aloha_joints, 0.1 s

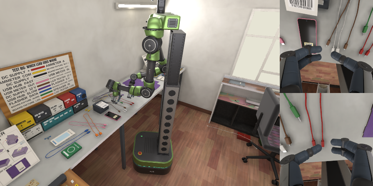R joints -16 -29 109 32 -60 120, 277 -118 861, -5 -5 -100, -42 -91 7, 21, tips 0 -19 129, 12 18 131, -12 19 131. L joints -16 -3 97 37 -101 85, 397 70 914, 0 4 -100, -45 -89 -4, 21, tips 0 19 130, 12 -19 130, -12 -19 131. Torso joints 787. Base. Camera 85 1298 1757, 6 -86 -50, -100 -8 2
[-0.275, -0.055, 1.700, 0.654, -1.759, 1.479, 0.16, 0.000, 0.019, 0.130, 0.012, -0.019, 0.130, -0.012, -0.019, 0.131, -0.278, -0.500, 1.906, 0.554, -1.047, 2.095, 0.17, 0.000, -0.019, 0.129, 0.012, 0.018, 0.131, -0.012, 0.019, 0.131, 0.787, 0.000, 0.000, 0.000]

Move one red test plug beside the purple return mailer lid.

[-0.274, -0.055, 1.699, 0.654, -1.759, 1.479, 0.17, 0.000, 0.019, 0.130, 0.012, -0.018, 0.130, -0.012, -0.018, 0.131, -0.430, -0.534, 1.886, 0.501, -0.860, 2.309, 0.16, 0.000, -0.019, 0.129, 0.012, 0.018, 0.131, -0.012, 0.019, 0.131, 0.787, 0.000, 0.000, 0.000]
